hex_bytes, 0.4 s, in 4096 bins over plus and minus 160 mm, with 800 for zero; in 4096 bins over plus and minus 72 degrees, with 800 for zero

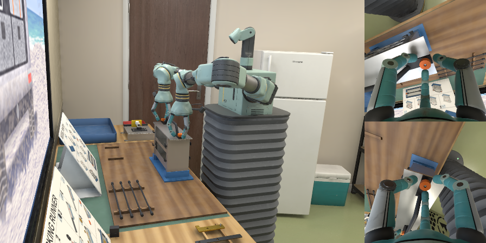R -83 380 1626, 0 100 0, 99 0 13, 38, tips 0 -27 146, 24 13 147, -24 14 146. L 9 381 1345, 0 100 0, 46 1 -89, 38, tips 0 27 147, 24 -14 147, -23 -14 147. Base. Camera 611, 1 23 97, 100 -4 0

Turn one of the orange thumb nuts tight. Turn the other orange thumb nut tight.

8068077FF8017F92E2BB38008008008008008008008008008037FC8067FE7FD2D1BAB800800800800800800800800800800800800
